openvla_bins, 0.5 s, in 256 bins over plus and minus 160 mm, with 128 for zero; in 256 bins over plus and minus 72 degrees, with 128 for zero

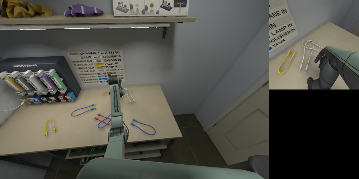R -182 43 863, -57 50 65, 76 3 64, 41, tips 19 15 142, 20 97 143, 8 52 89, -13 48 79. Base. Head -86 43. Camera 758, 0 -73 -68

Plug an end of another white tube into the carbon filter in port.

128 128 128 128 128 128 90 128 128 128 128 128 128 128 128 128 128 128 128 161 125 106 128 128
